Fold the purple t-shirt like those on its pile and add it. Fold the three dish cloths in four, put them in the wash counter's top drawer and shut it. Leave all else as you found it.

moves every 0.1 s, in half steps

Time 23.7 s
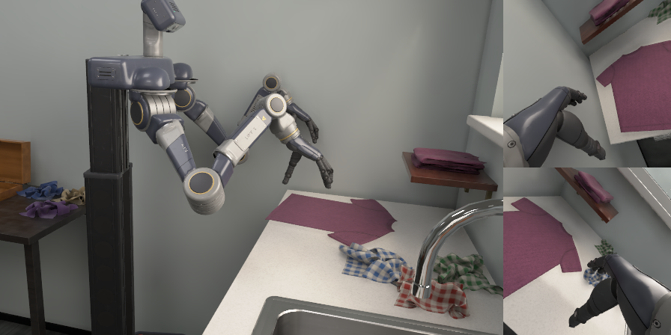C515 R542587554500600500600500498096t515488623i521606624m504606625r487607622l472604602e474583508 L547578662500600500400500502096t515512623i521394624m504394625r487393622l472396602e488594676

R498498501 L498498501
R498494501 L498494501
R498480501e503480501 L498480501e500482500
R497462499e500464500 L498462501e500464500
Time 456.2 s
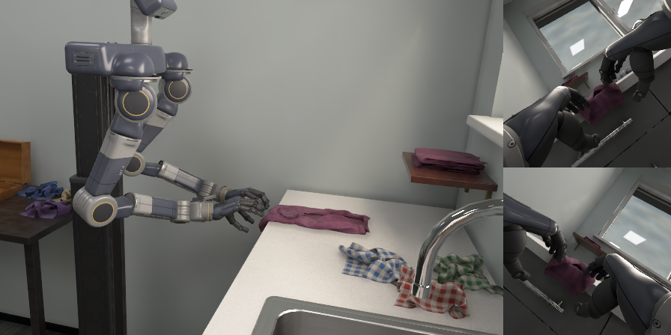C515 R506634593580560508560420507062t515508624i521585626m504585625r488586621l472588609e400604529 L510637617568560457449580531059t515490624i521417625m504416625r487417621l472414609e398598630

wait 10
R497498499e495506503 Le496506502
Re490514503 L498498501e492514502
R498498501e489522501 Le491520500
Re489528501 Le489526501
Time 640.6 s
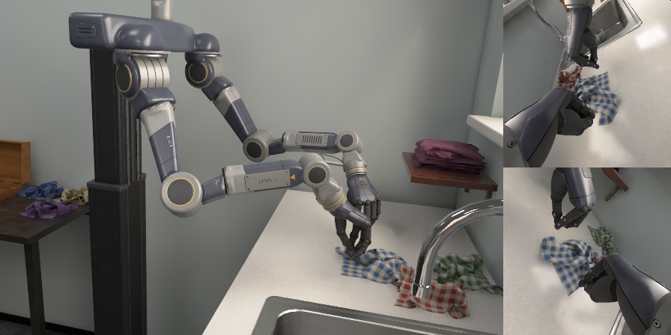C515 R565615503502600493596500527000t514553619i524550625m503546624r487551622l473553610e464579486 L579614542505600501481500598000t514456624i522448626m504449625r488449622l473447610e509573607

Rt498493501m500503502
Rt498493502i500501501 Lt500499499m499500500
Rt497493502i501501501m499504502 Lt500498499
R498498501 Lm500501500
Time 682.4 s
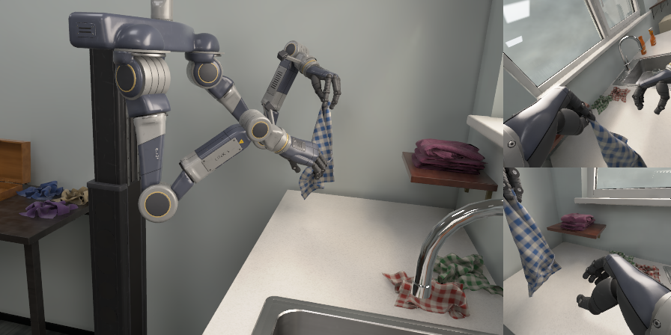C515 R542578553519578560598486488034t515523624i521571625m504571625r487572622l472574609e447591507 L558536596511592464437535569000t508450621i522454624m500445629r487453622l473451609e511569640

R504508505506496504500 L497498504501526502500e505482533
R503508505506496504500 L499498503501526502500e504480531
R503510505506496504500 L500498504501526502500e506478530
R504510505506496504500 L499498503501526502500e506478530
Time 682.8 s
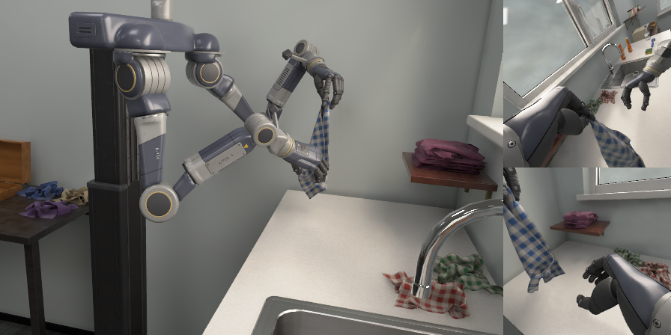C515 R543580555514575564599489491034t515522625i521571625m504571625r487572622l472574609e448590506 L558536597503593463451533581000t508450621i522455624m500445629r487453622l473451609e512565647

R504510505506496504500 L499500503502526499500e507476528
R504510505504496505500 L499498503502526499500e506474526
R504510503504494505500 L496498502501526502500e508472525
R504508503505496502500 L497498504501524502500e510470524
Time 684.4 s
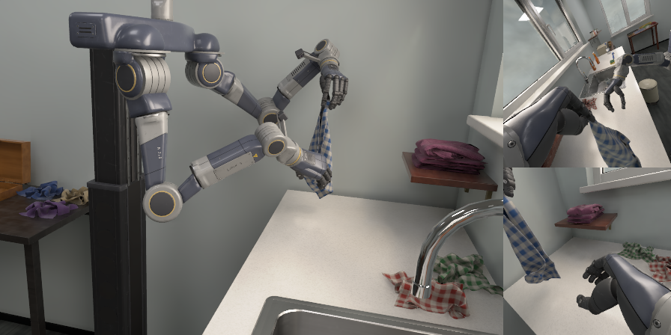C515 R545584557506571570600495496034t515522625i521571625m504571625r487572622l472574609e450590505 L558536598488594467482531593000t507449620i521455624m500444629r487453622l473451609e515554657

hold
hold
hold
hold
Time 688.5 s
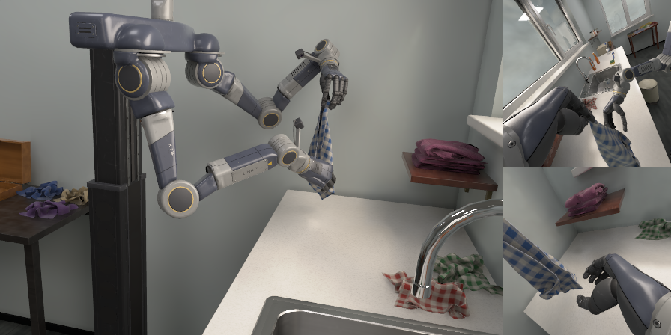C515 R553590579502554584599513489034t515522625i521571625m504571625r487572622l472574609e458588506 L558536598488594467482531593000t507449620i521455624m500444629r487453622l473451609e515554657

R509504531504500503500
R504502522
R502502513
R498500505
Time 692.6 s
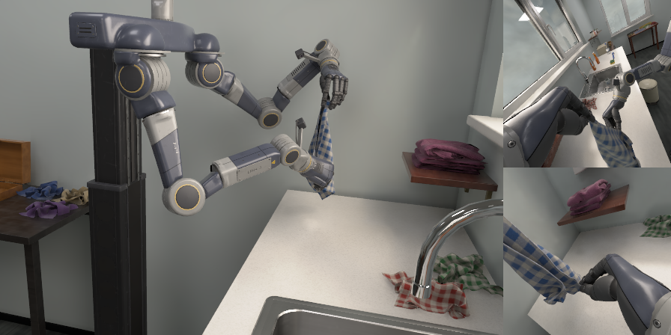C515 R555590583502552585598514489000t516544625i523551626m508550626r487547621l472549610e461587507 L558536599488594467482531593000t507449620i521455624m500444629r487453622l473451609e515554657

R495494489 Le496494511
R491492482493498499500 L496502497
R489490477488498497500 L495504498499498498500e494496514
R486484471484500495500 L495506498
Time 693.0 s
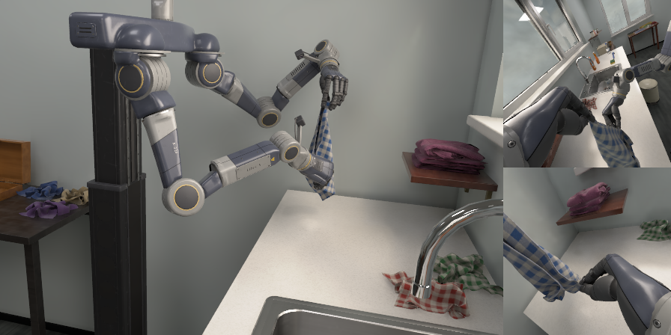C515 R554589580502557582599512489000t516544625i523551626m508550626r487547621l472549610e461587506 L558537598489594467482531593000t507449620i521455624m500444629r487453622l473451609e514553660

R485482465481500494500 L495506498500498500500
R484480463480498492500 L495510498500498500500
R484476463479498493500 L495512498
R484476463479498493500 L495512498500498500500
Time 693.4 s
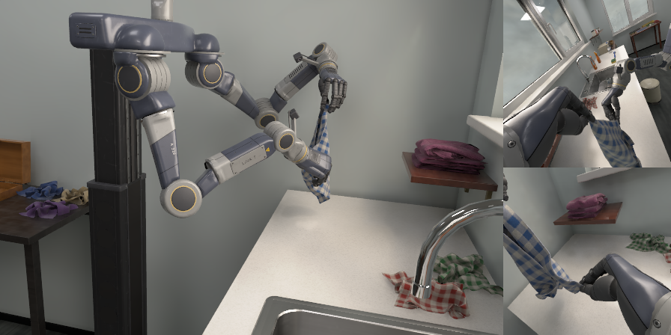C515 R551585572506569573599505488000t516544625i523551626m508550626r487547621l472549610e460587505 L558539598489594467480531593000t507449620i521455624m500444629r487453622l473451609e512555660

R483474466479498493500 L495512498500496500500
R484472468479500494500e514490482 L495514498
R483472470479498493500 L496514500
R486472471479498493500 L494514501500498500500
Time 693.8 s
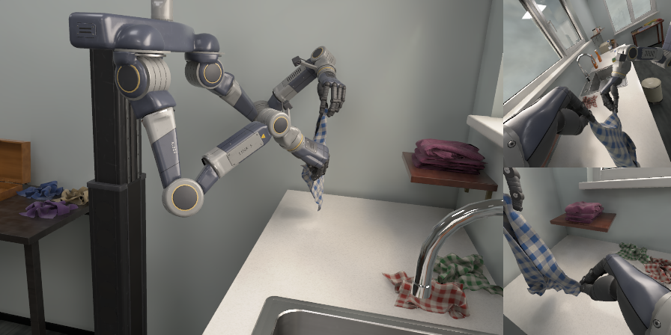C515 R548580565509579561599497488000t517544625i523551626m508550626r487547621l472549610e462586502 L558543599490594466479531593000t507449620i521455624m500444629r487453622l473451609e510558660

R485472474477500494500 L493516499500496500500
R485468474476502492500 L493516499501496497500
R485466478476504492500 L494516501500494500500
R485466478475506490500 L493518504500494500500
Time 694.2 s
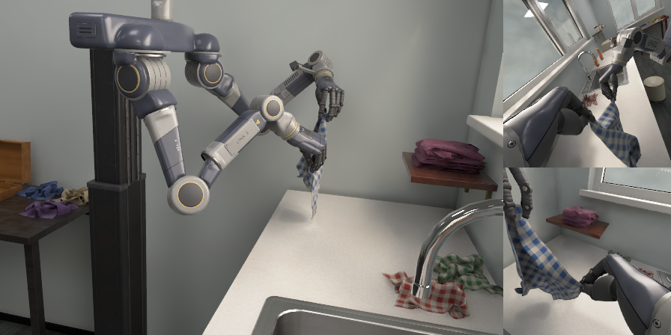C515 R546574559515588546599490488000t517544625i523551626m508550626r487547621l472549610e466583500 L557546599491594466475531592000t507449620i521455624m500444629r487453622l473451609e507561660

R484464481475508490500 L491520504500494500500
R485462483475508490500 L491522504500492500500
R485460483475506490500 L491524504500492500500
R486462485475506490500 L490524507500494500500
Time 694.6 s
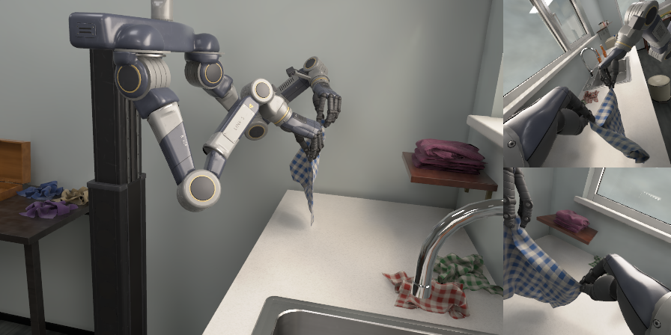C515 R543566554524593527597479486000t517544625i523551626m508550626r487547621l472549610e472580499 L556552600493594465470531590000t507449620i521455624m500444629r487453622l473451609e503566660

R487462486478506491500 L490524507502494499500
R488466490480506492500 L491520504
R489472492483504493500 L491516504500496500500
R493482495489502496500 L493510504
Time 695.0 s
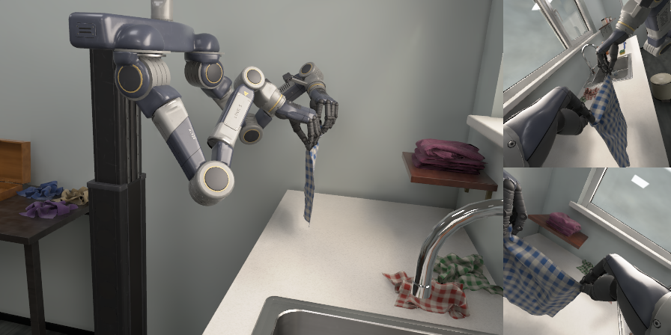C515 R541559551531594512594471485000t517544625i522551626m508550626r487547621l472549610e479575499 L554556602494594465467531589000t507449620i521456624m500444629r487453622l473451609e499570659

R496488495495502498500 L496506500500498500500
R496494497497502499500 L497502499
R496498497
hold
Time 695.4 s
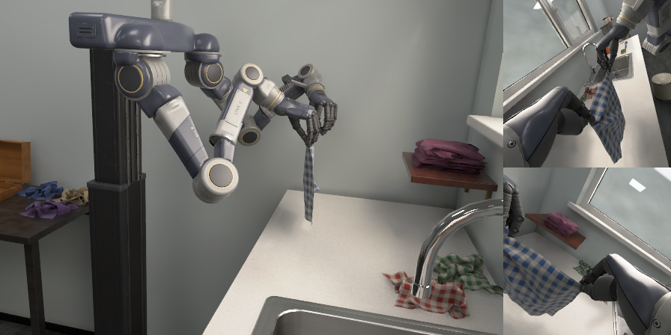C515 R541557551532594509594469485000t517544625i522551626m508550626r487547621l472549610e481574499 L554558602495594465466531589000t507449620i521456624m500444629r487453622l473451609e498571659

hold
hold
hold
hold
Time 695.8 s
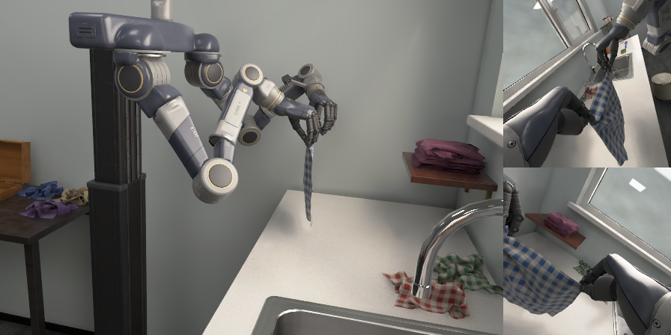C515 R541557551532594509594469485000t517544625i522551626m508550626r487547621l472549610e481574499 L554557602495594465466531589000t507449620i521456624m500444629r487453622l473451609e498571659

hold
hold
hold
hold
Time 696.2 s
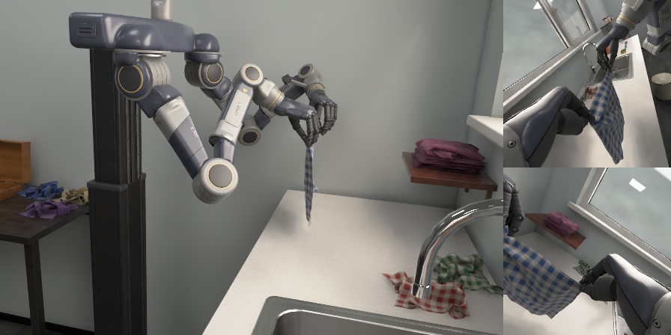C515 R541557551532594509594470485000t517544625i522551626m508550626r487547621l472549610e481574499 L554557602495594465466531589000t507449620i521456624m500444629r487453622l473451609e498571659

hold
hold
hold
hold
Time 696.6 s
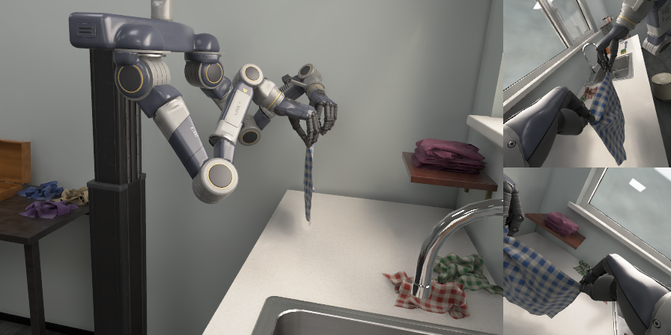C515 R541557551532594509594470485000t517544625i522551626m508550626r487547621l472549610e481574499 L554557602495594465466531589000t507449620i521456624m500444629r487453622l473451609e498571659

hold
hold
hold
hold
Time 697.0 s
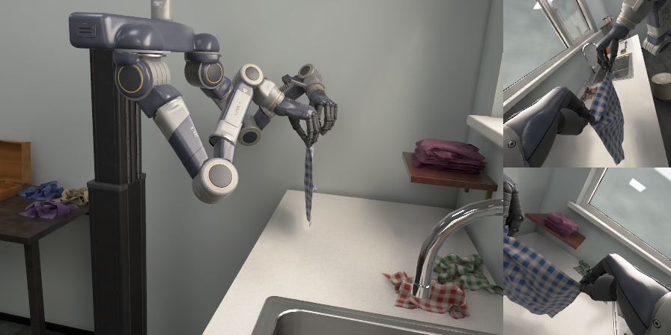C515 R541557551532594509594470485000t517544625i522551626m508550626r487547621l472549610e481574499 L554557602495594465466531589000t507449620i521456624m500444629r487453622l473451609e498571659

hold
hold
hold
hold
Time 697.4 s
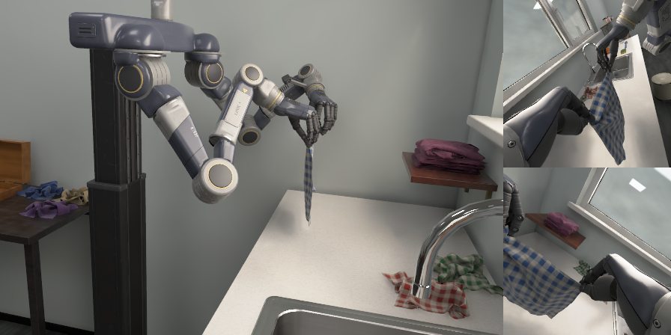C515 R541557551532594509594470485000t517544625i522551626m508550626r487547621l472549610e481574499 L554557602495594465466531589000t507449620i521456624m500444629r487453622l473451609e498571659

R501498497 L501498497
R507498496 L505498497
R514498493e506492490 L515498495501500497500
R522500491501500502500 L522500491503500496500
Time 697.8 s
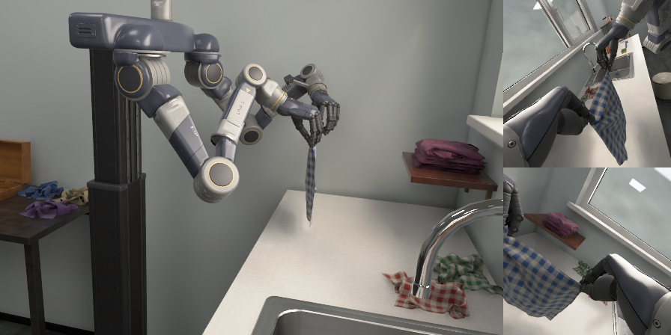C515 R544557550532594509594470485000t517544625i522551626m508550626r487547621l472549610e482573498 L557557601495594466467531589000t507449620i521456624m500444629r487453622l473451609e499570659

R530500490 L530500490e521480503
R538498486499500503500 L537498489504502498500
R542500486500500504500 L543498488505502496500
R547500486500500504500 L547500486505502496500
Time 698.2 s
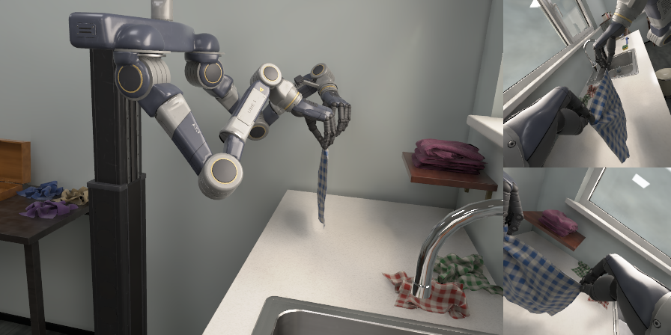C515 R553558548529595509595473485000t517544625i522551626m508550626r487547621l472549610e484570497 L566558599497595469469529590000t507449620i521456624m500444629r487453622l473451609e505565659

R550500484500500504500 L548502485505502496500
R549502483500500504500 L548502485505502493500
R546504484500500504500 L545502487505502493500
R539504485501500506500 L539504490506504495500
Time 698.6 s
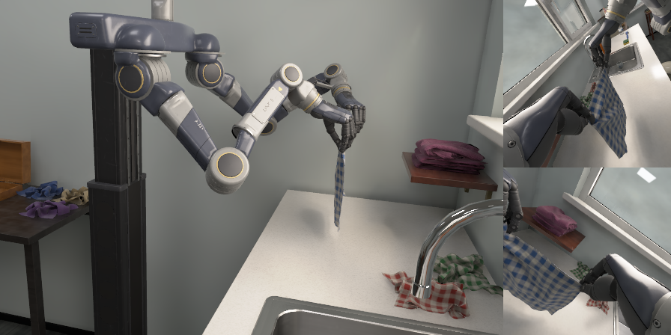C515 R564559545524597509596477485000t517544625i523551626m508550626r487547621l472549610e488567497 L577559597500596472472526592000t507449620i521456624m500444629r487453622l473451609e512560656

R532506489501500506500 L533504490506504495500t513471483
R525506492500500504500 L524506490505502493500
R517508494500500504500 L514508493505502493500
R509510496500500504500 L507510496505502493500
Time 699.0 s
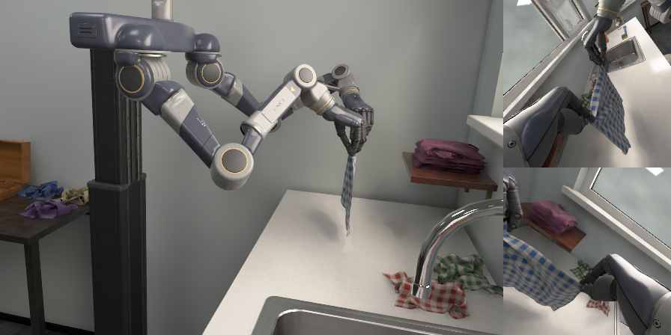C515 R570561543520598509597482485000t517544625i523551626m508550626r487547621l472549610e490564498 L583561596503597477475523594000t507448620i521456623m500444629r487453622l473451609e516556654

R499518498500500500500e492506493 L497518499503502492500
R489530501499500494500 L489528501500502491500
R480544501497502490500 L483542502499500489500e470534506
R477548502497500490500 L479548502497500490500e461540506
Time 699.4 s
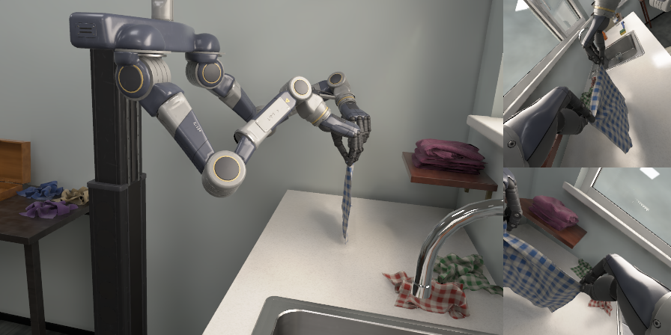C515 R568568543524597508596477485000t517544625i523551626m508550626r487547621l472549610e486569497 L581568596509597477477525594000t507448620i521456623m500444629r487453622l473451609e511561655

R475546503497500490500 L473544504497500490500
R473540504497500490500 L471540505497500490500
R470534506498500492500 L470536506498500492500
R465530506498500492500 L466530508498500492500
